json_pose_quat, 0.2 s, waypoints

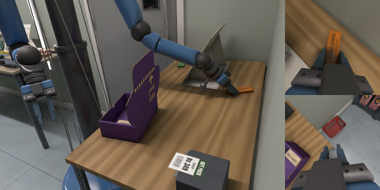R 457 -161 154, 58 2 -81, 3 -100 0, 28. L 441 648 19, 20 65 -73, 95 -30 0, 45. Base. Camera 1115 -64 513, -83 31 -47, 39 91 -10
{"right": {"position": [0.457, -0.161, 0.154], "rotation": [0.004, -0.952, -0.013, -0.307], "gripper": 0.028}, "left": {"position": [0.441, 0.648, 0.019], "rotation": [0.216, -0.751, -0.551, -0.293], "gripper": 0.045}, "base": [0.000, 0.000, 0.000]}

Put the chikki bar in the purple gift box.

{"right": {"position": [0.457, -0.161, 0.155], "rotation": [0.005, -0.951, -0.011, -0.310]}, "left": {"position": [0.443, 0.603, 0.019], "rotation": [0.180, -0.811, -0.457, -0.317], "gripper": 0.042}}
